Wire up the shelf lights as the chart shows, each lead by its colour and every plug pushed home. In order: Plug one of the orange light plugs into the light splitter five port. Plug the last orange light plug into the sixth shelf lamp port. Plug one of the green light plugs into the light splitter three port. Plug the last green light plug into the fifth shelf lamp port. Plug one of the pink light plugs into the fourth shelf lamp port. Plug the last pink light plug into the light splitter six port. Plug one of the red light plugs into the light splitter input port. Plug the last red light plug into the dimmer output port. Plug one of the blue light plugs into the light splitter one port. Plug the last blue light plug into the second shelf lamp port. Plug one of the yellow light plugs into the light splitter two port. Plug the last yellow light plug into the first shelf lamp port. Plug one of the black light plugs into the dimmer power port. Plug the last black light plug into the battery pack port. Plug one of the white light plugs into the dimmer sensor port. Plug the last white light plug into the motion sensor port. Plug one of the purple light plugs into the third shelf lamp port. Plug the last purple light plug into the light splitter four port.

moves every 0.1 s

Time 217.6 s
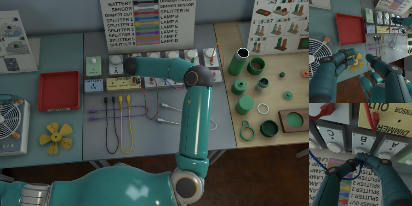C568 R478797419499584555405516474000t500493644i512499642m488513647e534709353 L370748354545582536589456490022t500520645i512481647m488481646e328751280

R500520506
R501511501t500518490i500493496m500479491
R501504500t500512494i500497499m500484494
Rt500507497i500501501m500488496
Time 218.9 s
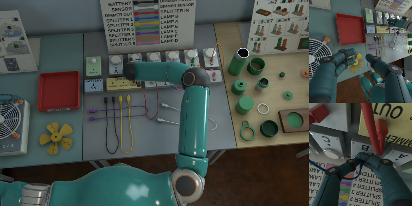C568 R479805419502582557406520474000t500493644i512501643m488514647e533717356 L370748354545582536589456490022t500520645i512481647m488481646e328751280

R500506500t500511495i500496499m500485495e503507501
R501507500t500513493i500495497m500483493
R501508500t500515492i500493497m500481492
R501510500t500518490i500492496m500480491
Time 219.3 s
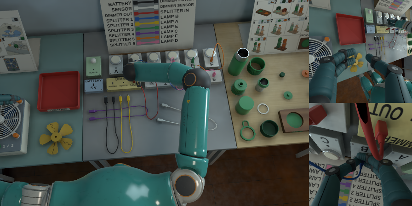C568 R478806419501582557406520474000t500494644i512500643m488513647e534719356 L370748354545582536589456490022t500520645i512481647m488481646e328751280

R501513500t500519489i500490495m500478490
R501515500t500520488m500477489
R502515500i500490495
Rm500477490
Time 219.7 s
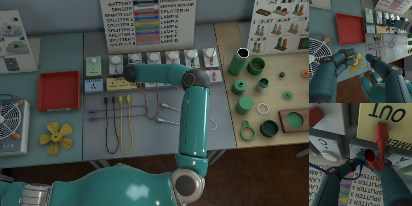C568 R478808419501582558406520474000t500494643i512499643m488513647e534720356 L370748354545582537589456490022t500520645i512481647m488481646e328751280

R501508499
R501501500
R501498500
R501498500
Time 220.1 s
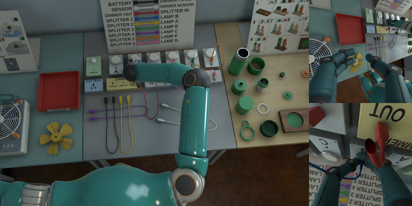C568 R479807419501582557406520474000t500494643i512498643m488514647e534720356 L370748354545582536589456490022t500520645i512481647m488481646e328751280

Rt500518491i500493496m500478491
Rt500512494i500497498m500483493
Rt500512494
Rt500510495i500498499m500485494
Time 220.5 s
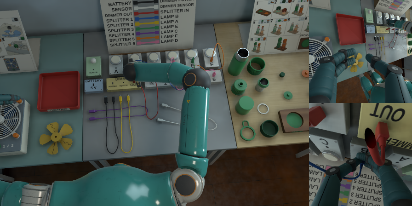C568 R479807419502582557406520474000t500494644i512499643m488514648e534720356 L370748354545582536589456490022t500520645i512481647m488481646e328751280

R500500500t500501498i500506501m500492496
Rt500490501i500515503m500501498
Rt500487502i500517503m500504499
R500494498t500487502i500514502m500505499
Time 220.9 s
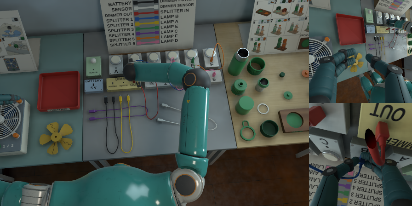C568 R479807419502582557406520474010t500486644i512511645m488516647e534720356 L370748354545582536589456490022t500520645i512481647m488481646e328751280

R500485495t500493501i500507501m500504500
R499473491t500498500m500502500e505481494
R499462487e507474491
R498455482500496497500e507469488
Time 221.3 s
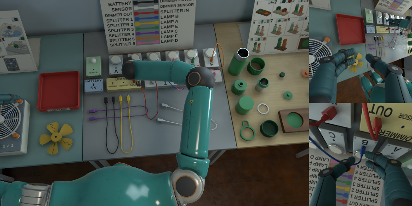C568 R478795416502582557406520474021t500480645i512518646m488519646e537712353 L370748354545582537589456490022t500520645i512481647m488481646e328751280

R498456478501489493500e508469486
R496461477502482488500
R496473478503476483500
R496484481503473480500
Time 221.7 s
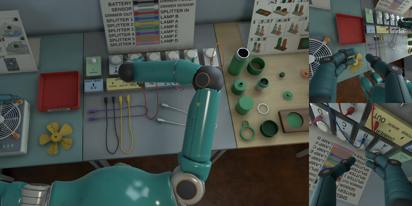C568 R477779406500580560420536452021t500480645i512518646m488519646e540700348 L370748354545582536589456490022t500520645i512481647m488481646e328751280

R496491483504472479500e496485492
R496495485504472479500e494486493
R496497485504473478500e494488494
R496499486504473478500e492490495
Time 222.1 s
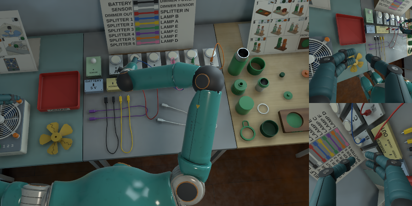C568 R475776399499576564462559429021t500480645i512518646m488519646e538694344 L370748354545582537589456490022t500520645i512481647m488481646e328751280

R497502487504473477500e493492496
R497503487505473477500e497500500
R497505487505474477500e496501501
R497506488505474476500e494502502
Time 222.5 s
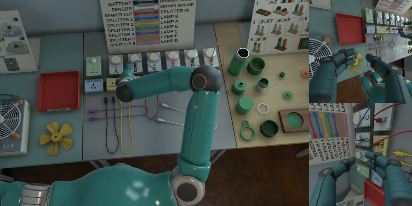C568 R474777394498572569515569429021t500480645i512518646m488519646e536692344 L370748354545582536589456490022t500520645i512481647m488481646e328751280

R496506488505474475500e494503503
R497509488505475475500e490501502
R497509489505475476500e489502502
R497509490505476475500e490504504
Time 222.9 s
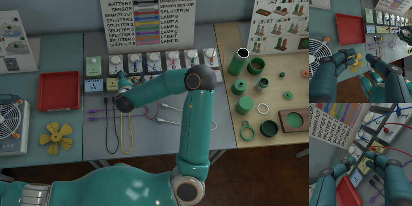C568 R472780389496568573564558450021t500480645i512518646m488519646e532693345 L370748354545582536589456490022t500520645i512481647m488481646e328751280

R497511490506476474500e486504504
R497512490506477474500e487506505
R497513490506477474500e485506504
R497514491506477474500e478502501
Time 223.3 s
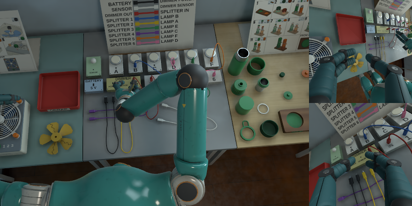C568 R471785385495564577592533478021t500480645i512518646m488519646e526695347 L370748354545582536589456490022t500520645i512481647m488481646e328751280

R497515491506478473500e477503502
R498517491506479473500e480510505
R498519492506479472500
R498522494506480474500
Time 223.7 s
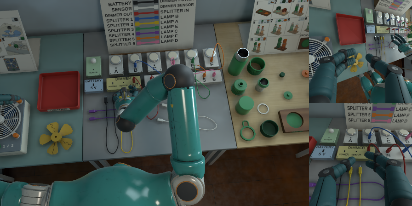C568 R470792381493558581598488517021t500480645i512518646m488519646e516698348 L370748354545582536589456490022t500520645i512481647m488481646e328751280

R499527496506483476500
R500529498504488483500
R500527499502494492500e482519505
R500521500500499498500
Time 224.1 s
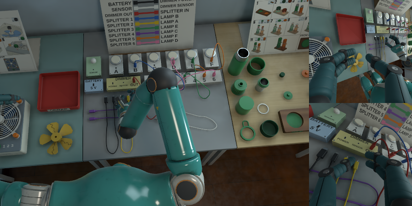C568 R469804380492555583587463533021t500480645i512518646m488519646e504706349 L370748354545582536589456490022t500520645i512481647m488481646e328751280

R500513500
R500506500
R500502500
hold
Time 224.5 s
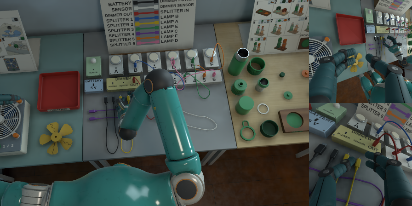C568 R469808380493555583587462532021t500480645i512518646m488519646e503709350 L370748354545582536589456490022t500520645i512481647m488481646e328751280

hold
R501505497
R502510495
R502512496t500504499i500497499m500497499
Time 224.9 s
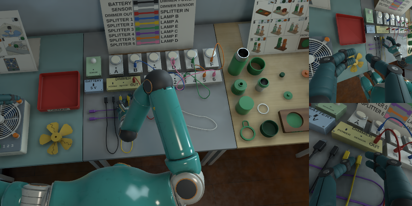C568 R470811378493555583587463532021t500480645i512518646m488519646e502711351 L370748354545582536589456490022t500520645i512481647m488481646e328751280

R500511499t500503500i500497500m500497500
R499510502t500504500i500496500m500496500
R498508504t500504501i500496501m500496501
Rt500504500i500496500m500496500
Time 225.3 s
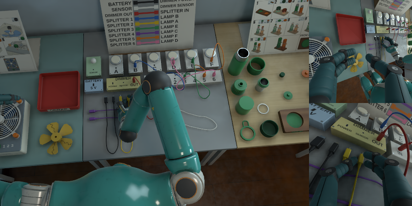C568 R469814379493555583587463532011t500486645i512514647m488515647e501716352 L370748354545582536589456490022t500520645i512481647m488481646e328751280

R500502500t500504500i500495500m500495500
Rt500504500i500495500m500495500
Rt500502500i500495500m500498500
Rt500498500i500495500m500500499
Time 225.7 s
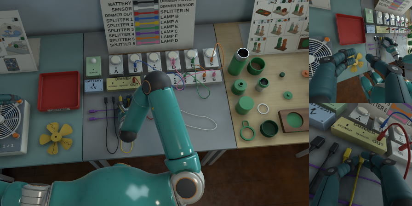C568 R469814379493555583587463532005t500489645i512509647m488512647e501716352 L370748354545582536589456490022t500520645i512481647m488481646e328751280

Rt500501500i500499500m500497499
Rt500511495i500493496m500490496
R500501500t500519491i500487493m500483493
Rt500521489i500486493m500481492
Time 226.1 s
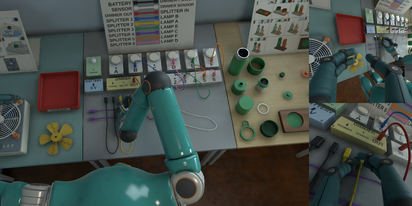C568 R469814379493555583587463532000t500492644i512500643m488512647e501716352 L370748354545582536589456490022t500520645i512481647m488481646e328751280

Rt500515493i500493497m500482493
R500499500t500516491i500493496m500480491
R501496501t500518490i500492495m500478490
R501488500500500501500t500517491i500493496
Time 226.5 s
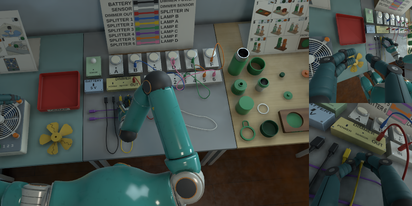C568 R470813379493555583587463532000t500493644i512499642m488513647e502715352 L370748354545582536589456490022t500520645i512481647m488481646e328751280

R503479499500500502500t500511495i500497499m500483493e507480495
R510469499498503508500t500506498i500501501m500487495e524470495
R517464498494506514500e551471498
R523466498491509520500t500507497e574479499
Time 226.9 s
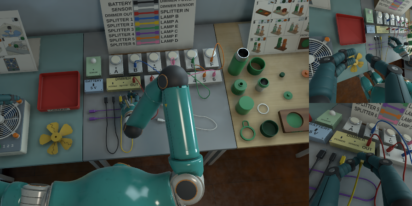C568 R475800378489559580593479528000t500491645i512501644m488513647e514704351 L370748354545582536589455490022t500520645i512481647m488481646e328751280

R526469500489512525500t500509496i500499499e582486493
R527475501488513527500t500511494i500497498m500484493e590499488
R527479502487514527500t500507496i500499499m500487495e587505480
R529483505486515526500t500508496m500486494e581512473
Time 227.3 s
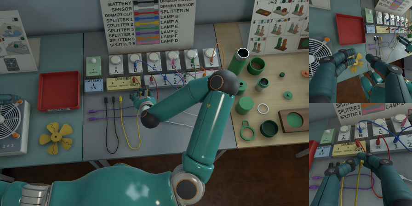C568 R486790378480567571597521508000t500492644i512500643m488513647e551702345 L370748354545582536589455490022t500520645i512481647m488481646e328751280

R528484506485516526500t500507497m500487495e571512467
R528487507484517525500
R528490508483517524500
R527491510482518523500
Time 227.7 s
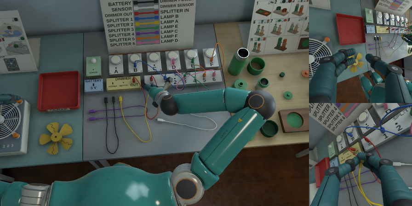C568 R497785381472573562584550479000t500491644i512501643m488512647e578706330 L370748354545582536589455490022t500520645i512481647m488481646e328751280

R527492511482518522500
R526494512481518521500
R526496514480519520500
R524498516480520519500
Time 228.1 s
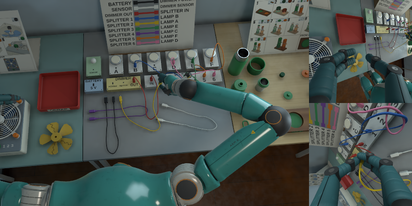C568 R510782387462579548549561438000t500491644i512501643m488512647e588709319 L370748354545582536589455490022t500520645i512481647m488481646e328751280

R524499517479520518500
R523500518478520517500
R521502519477520516500
R519505521477521514500e493502512
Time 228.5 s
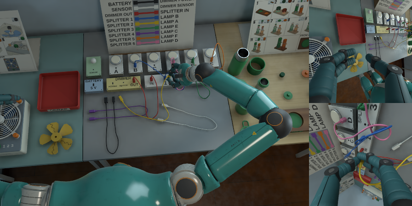C568 R519783395454582534511543411000t500491644i512501643m488512647e590711318 L370748354545582536589456490022t500520645i512481647m488481646e328751280

R517509522477521513500e489501517
R512518519480517511500e489507520
R508528515484513508500
R504535508491508504500t500509496m500488496
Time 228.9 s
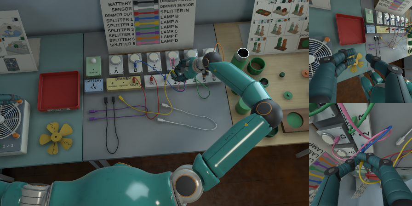C568 R524792402449583522485517403000t500491644i512501643m488512647e585714326 L370748354545582536589456490022t500520645i512481647m488481646e328751280

R501534503
R504524504
R507513507500500500500
R507506507
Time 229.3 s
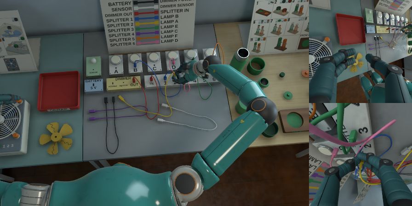C568 R526802404449583522484516403000t500492644i512501643m488513648e584719330 L370748354545582536589456490022t500520645i512481647m488481646e328751280

R506502505
R503500503
hold
hold
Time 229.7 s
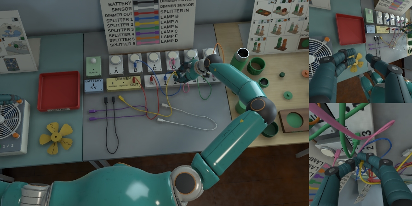C568 R527802405449583522484516403000t500492644i512501643m488513648e584720331 L370748354545582536589456490022t500520645i512481647m488481646e328751280

R500504500500500501500
R500507500500500502500
R500508500
R500507500
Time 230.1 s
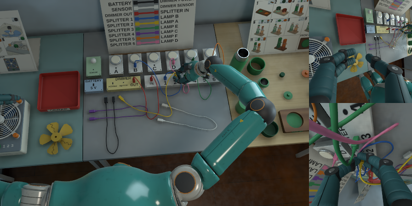C568 R527804405448582522483516403000t500492644i512501643m488513648e584722331 L370748354545582536589456490022t500520645i512481647m488481646e328751280

R500506500
R500506500t500510495i500498499m500487494
R500507500t500512494i500496498m500485493
R500508499499500500500t500515493i500494498m500483493
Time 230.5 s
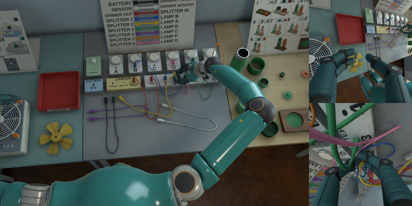C568 R527805405447582523483516403000t500493644i512501643m488513647e584723331 L370748354545582536589456490022t500520645i512481647m488481646e328751280

R500510499t500516491i500492496m500481492
R500511499t500519490i500491496m500479491
R500513499t500520489i500490495m500477490
R501515499t500520489
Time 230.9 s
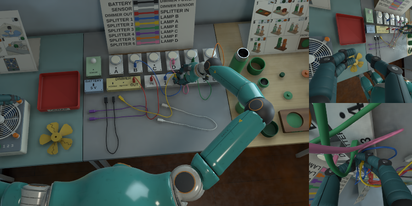C568 R527807405447582523483516403000t500494643i512499643m488513647e584724332 L370748354545582536589456490022t500520645i512481647m488481646e328751280

R501512499i500491495
R501511499
R501505499
R501499499
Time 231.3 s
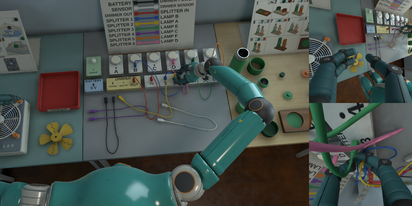C568 R527807405447582522483515403000t500494643i512498643m488513647e584724332 L370748354545582536589456490022t500520645i512481647m488481646e328751280

R500498499
hold
Rt500515492i500495497m500481492
Rt500511495i500498499m500484494
Rt500512494m500484493 L501501500
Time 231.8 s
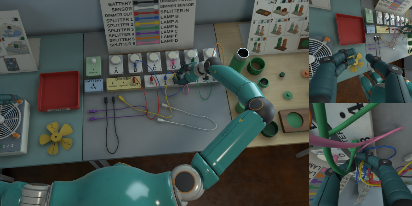C568 R527807405447582522483515403000t500493644i512499643m488513648e584723332 L370748354545582536589456490022t500520645i512481647m488481646e328751280

Rt500507496i500502500m500488495 L508504502501498502500
R500501500t500496500i500511503m500498498 L518508505502497504500
R500500500t500489501i500517503m500504498 L530512508503495508500
R501498500t500488502i500517503m500505499 L538515511503493510500
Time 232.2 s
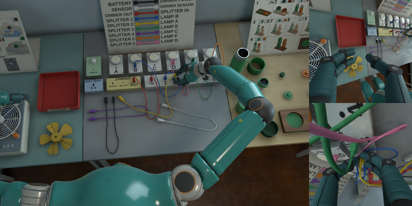C568 R527807405447582522483515403009t500486644i512509645m488515646e584723332 L379752357535584542593464494022t500520645i512481647m488481646e328748280

R503494499t500490501i500515502m500506499 L539515510504494510500
R504490498t500496501i500510502m500503500 L535513509504495508500
R504488498i500503500 L531513508503495507500e506480521
R506483496i500499500e504490491 L531513508503494507500e510499535
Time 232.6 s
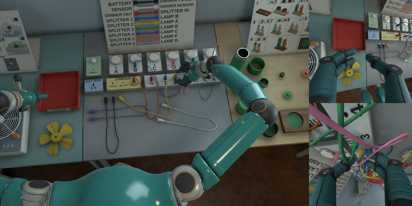C568 R529802404447582522483515403023t500480646i512521647m488519646e585722330 L394758361520586548597477501022t500520645i512481647m488481646e329736286

R509477494 L533514509504494507500
R510473494m500499500 L533513509504495508500
R512469490503496499500i500499500 L537515510503495509500
R515461484507490497500 L545519513504493511500
